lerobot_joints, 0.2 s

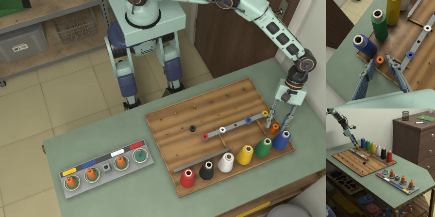R joints -38 65 3 61 -36 56 -78, 622 322 54, 33 -31 -89, -67 -74 0, 40. Torso joints 406. Base. Camera 993 -283 1221, -45 17 -87, 38 93 -2
{"j1.pos": -37.7, "j2.pos": 65.1, "j3.pos": 3.0, "j4.pos": 60.9, "j5.pos": -36.4, "j6.pos": 55.7, "j7.pos": -77.6, "grip.pos": 29, "t1.pos": 406.0, "forward.pos": 0.0, "left.pos": 0.0, "turn_left.pos": 0.0}

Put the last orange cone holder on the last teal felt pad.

{"j1.pos": -37.7, "j2.pos": 65.1, "j3.pos": 3.1, "j4.pos": 60.9, "j5.pos": -36.4, "j6.pos": 55.7, "j7.pos": -77.7, "grip.pos": 14, "t1.pos": 406.0, "forward.pos": 0.0, "left.pos": 0.0, "turn_left.pos": 0.0}
